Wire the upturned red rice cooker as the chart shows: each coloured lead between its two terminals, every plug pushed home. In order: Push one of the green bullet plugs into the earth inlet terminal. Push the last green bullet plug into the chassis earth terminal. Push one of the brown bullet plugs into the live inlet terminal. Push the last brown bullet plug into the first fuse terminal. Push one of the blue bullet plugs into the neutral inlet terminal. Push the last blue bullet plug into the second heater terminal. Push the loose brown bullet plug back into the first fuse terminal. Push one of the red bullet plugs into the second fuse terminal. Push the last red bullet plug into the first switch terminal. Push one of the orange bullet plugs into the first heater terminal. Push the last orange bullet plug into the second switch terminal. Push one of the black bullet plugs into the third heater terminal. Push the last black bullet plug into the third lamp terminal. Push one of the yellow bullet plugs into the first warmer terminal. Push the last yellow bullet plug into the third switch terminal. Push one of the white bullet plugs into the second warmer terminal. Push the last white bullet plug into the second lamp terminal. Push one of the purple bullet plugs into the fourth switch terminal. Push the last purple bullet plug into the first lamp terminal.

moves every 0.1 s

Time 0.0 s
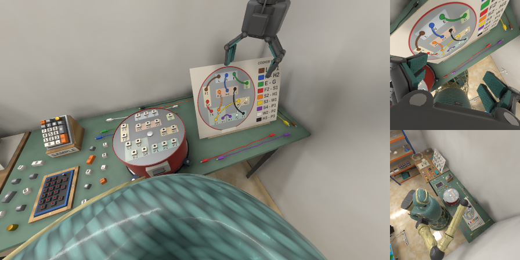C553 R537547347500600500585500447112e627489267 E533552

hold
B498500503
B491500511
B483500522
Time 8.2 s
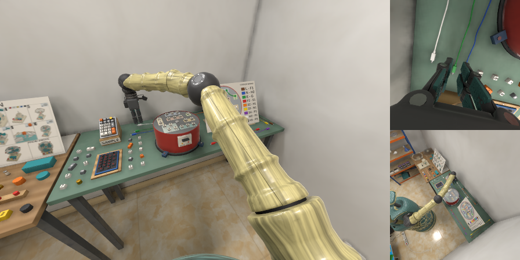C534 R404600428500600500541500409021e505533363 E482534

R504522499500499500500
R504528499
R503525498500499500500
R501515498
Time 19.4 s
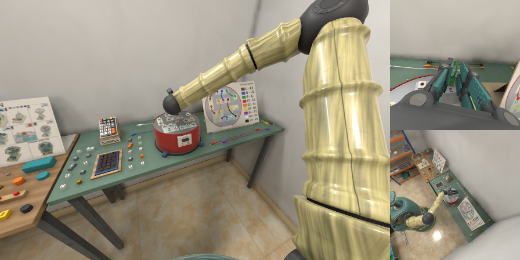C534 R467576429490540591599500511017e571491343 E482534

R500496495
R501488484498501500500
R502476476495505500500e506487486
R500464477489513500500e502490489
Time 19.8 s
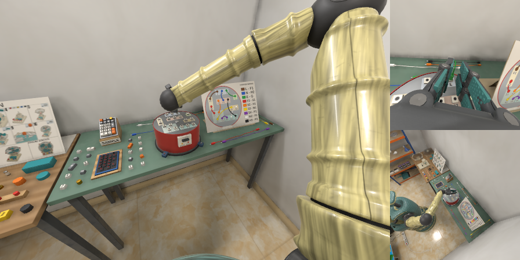C534 R468568422495545589600501506017e573488340 E482534

R494462487483520500500e485489492
R479466503481523501500e460492500
R465473516480523503523
R458486525480523505500
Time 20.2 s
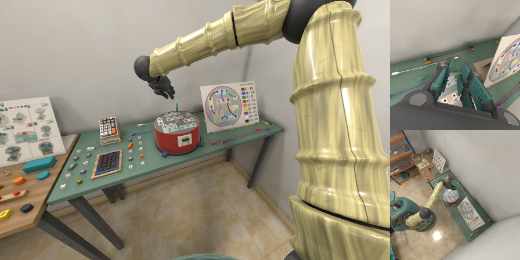C534 R458555425519569570596501473031e559485340 E482534

R458497529482523506500
R459507529483523508500
R462518527484523510500
R470531523485523511500
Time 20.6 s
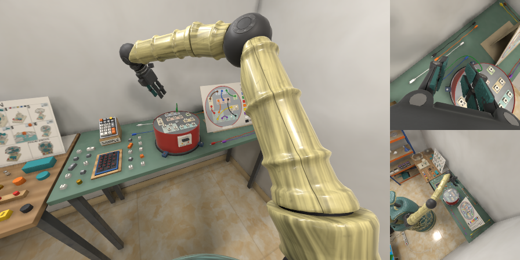C534 R441560436529587540581500441040e530499350 E482534

R478542518487523512500
R486549512488522514500
R493554507489522515500
R500555504490523516500
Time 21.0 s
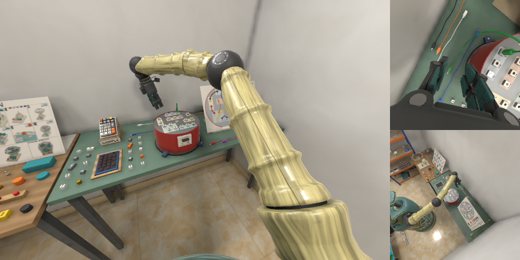C534 R435581440519597513556500417040e521518361 E482534

R503554500491522517500
R504550498493520516500
R503542498495516513500
R502532498498509508500e517510507
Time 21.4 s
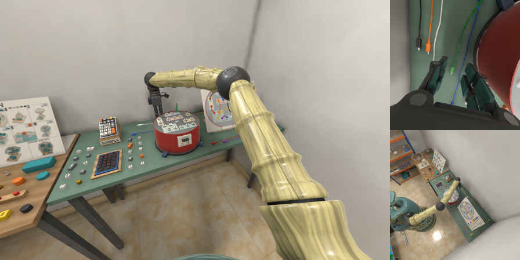C534 R436601440501600500532500405040e531530368 E482534

R501523498e509506504
R501510499e504503502
hold
hold
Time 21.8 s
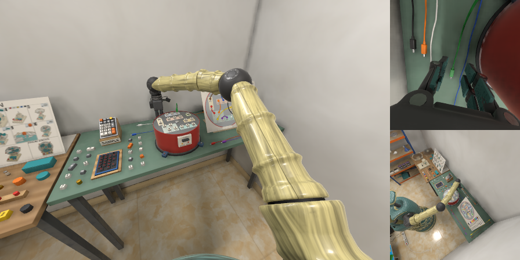C534 R436606440499600500532501405040e533531370 E482534

hold
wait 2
R500502500
R500504500
R500505500500499500500
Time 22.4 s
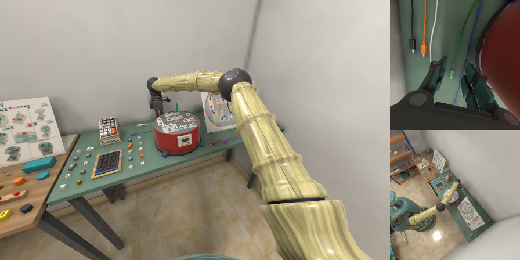C534 R436607440499600500532501405040e533532370 E482534

R500505500500498500500
R500506501500498500500
R499506501
R499505501500498500500
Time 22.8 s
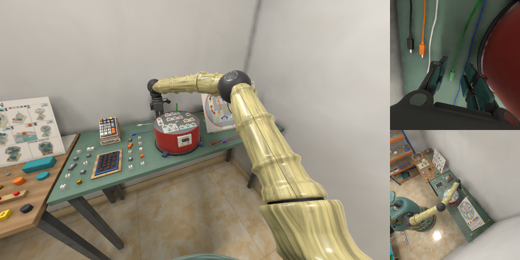C534 R436609440499600500534500406040e533533370 E482534

R500505500
R500505500500499500500
R500505500500499500500
R500505501500498500500
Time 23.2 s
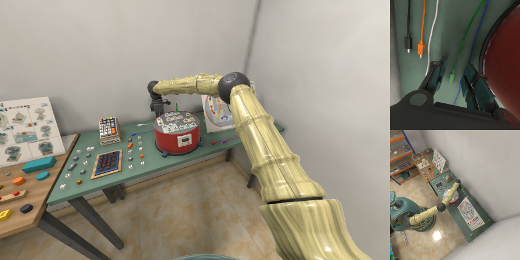C534 R436612440499600500536500407040e533534371 E482534

R500506501
R500506500500498499500
R500506500
R500505500500499500481
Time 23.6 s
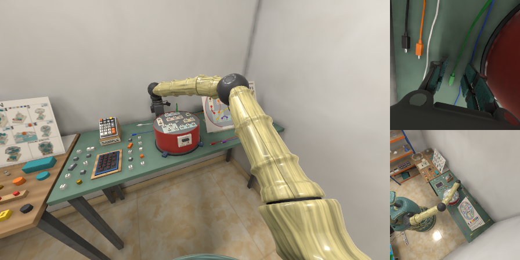C534 R436614441500600500538500408040e532536371 E482534

R500504500
R500503500
R499502499
R500502499
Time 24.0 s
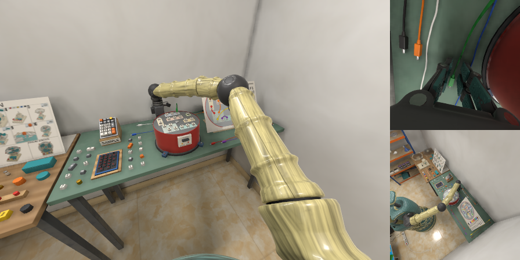C534 R436616441500600500539500408021e532537372 E482534

R500501500
hold
hold
R500500500500500500488
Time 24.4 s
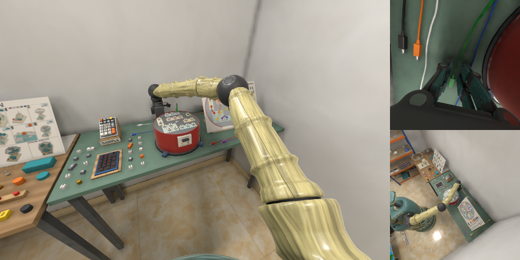C534 R436616441500600500539500408021e532537372 E482534

hold
hold
R500499499
hold
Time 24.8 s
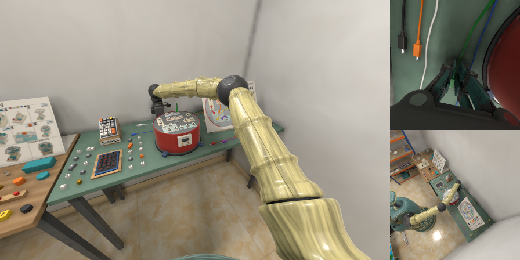C534 R436616441500600500539500408010e532537372 E482534

R500499500500500500497
hold
hold
hold
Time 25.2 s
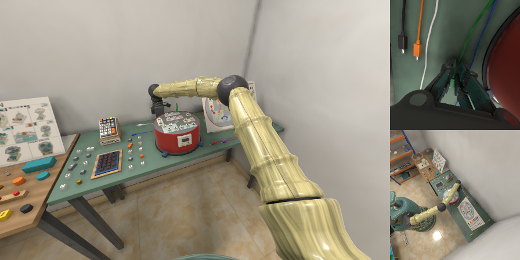C534 R436616441500600500539500408010e532537372 E482534

R500485500500499499500
R499471500500496498500
R497464501502487496500
R497467502504478493500
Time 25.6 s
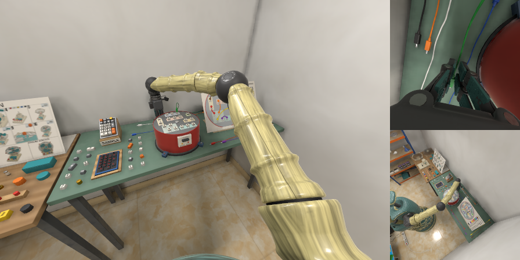C534 R436604441504600502551500414010e531533370 E482534

R496468503506474491500
R496467502507473491500
R495467502508472492500
R496468501508473493500
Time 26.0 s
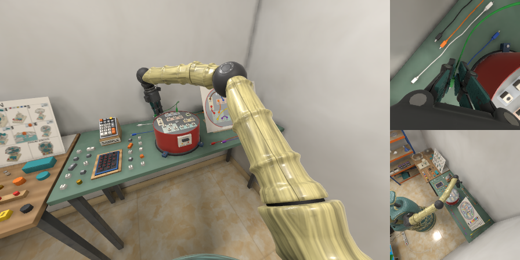C534 R434591442512598517581500442010e527526366 E482534

R497468500509473494500e506476489
R499468500510473495500e513475489
R501468498510473496500e521476490
R503469497510473497500e528478492
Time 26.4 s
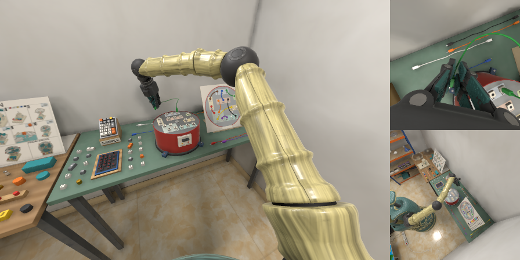C534 R434577442508593536598500479010e532516362 E482534

R507471496510473499500e536480492
R510472495510473500500e542483493
R514474494510474501500
R517477493510473502500
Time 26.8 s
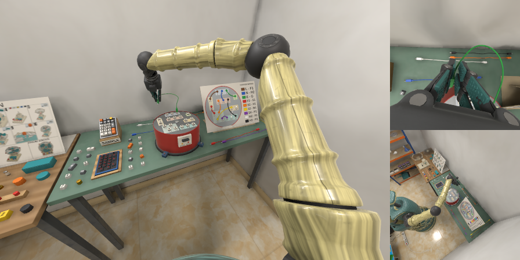C534 R439565440491586550598500519010e550508359 E482534

R520481491510473503500
R523484490510473504500
R525488490509473505500
R529492489509474506500
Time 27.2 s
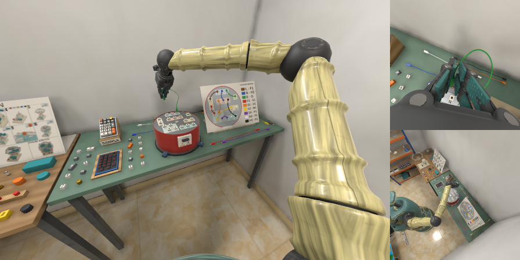C534 R449559436464577554583499556010e576510357 E482534

R540496487510481508500
R550499485512490511500
R556503483514496513500
R556508482515499514500e572517465
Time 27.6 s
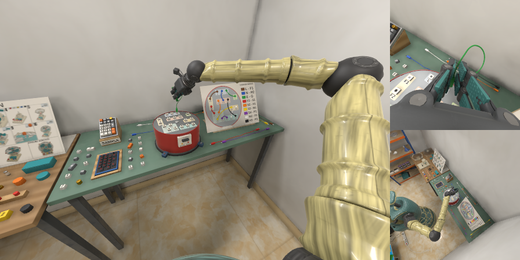C534 R471559430446557561575499567010e609521350 E482534

R548517484513499512500e559515466
R537522485511499510500
R523526492507500507500
R512523497
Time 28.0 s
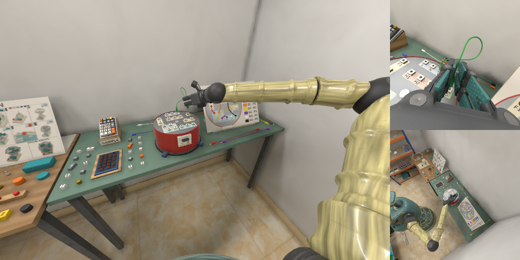C534 R485568425439540568574500567010e630531340 E482534

R502513499
hold
hold
hold
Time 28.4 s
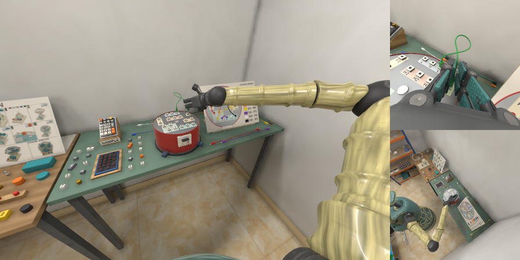C534 R485570425439541568574500567010e632534340 E482534

hold
hold
hold
hold
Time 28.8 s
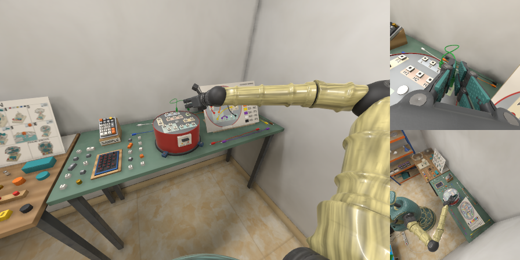C534 R485570425439541568574500567010e632534340 E482534

R496504505
R494509510
R495511508
R499509502
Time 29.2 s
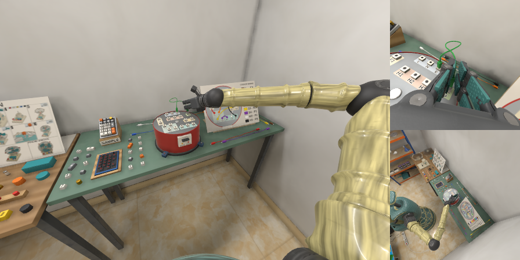C534 R484573428439541568574500567010e629534343 E482534

R502504497
R503501495
R504502494
R504503493
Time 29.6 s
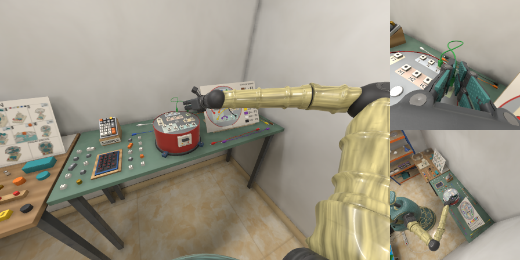C534 R485573427438539568574500567010e631536342 E482534

R504504494499500499507
R504506495498500499490
R502509497
R500510499
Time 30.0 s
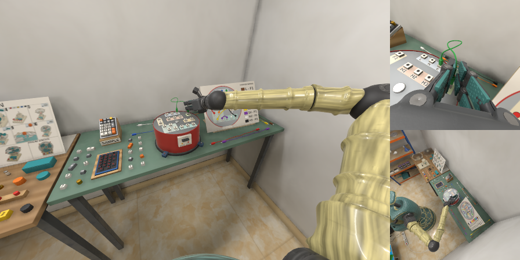C534 R486573426438539569574499567010e632537342 E482534

R500512499
R499514500
R499515500
hold
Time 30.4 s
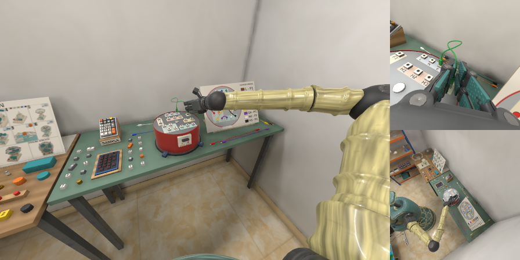C534 R486573426438538569574499567010e632537342 E482534

R499513500
R499510500
hold
hold
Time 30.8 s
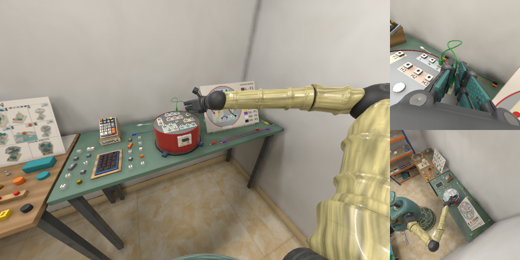C534 R486573426439539569574499567010e632536342 E482534

R500503501e499500501
R500498501498500499508
R501493500
R502489497
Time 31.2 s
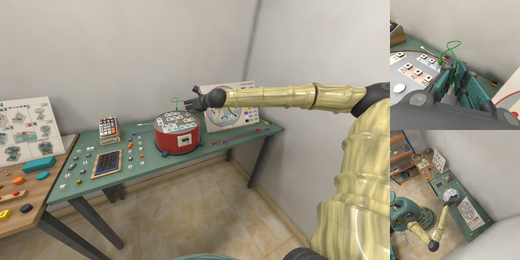C534 R486571425439541568574500567010e632535341 E482534

R501491497
R500495499
hold
hold
hold
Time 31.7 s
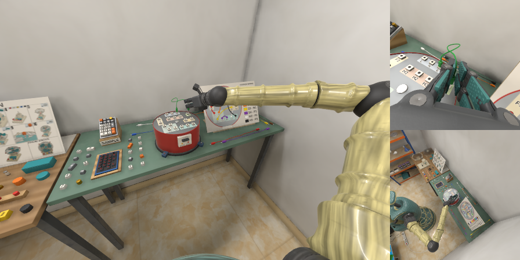C534 R486570425439541568574500567010e632534340 E482534

R499504500500500500490
R499509500500500500509
R499511500
R499509500
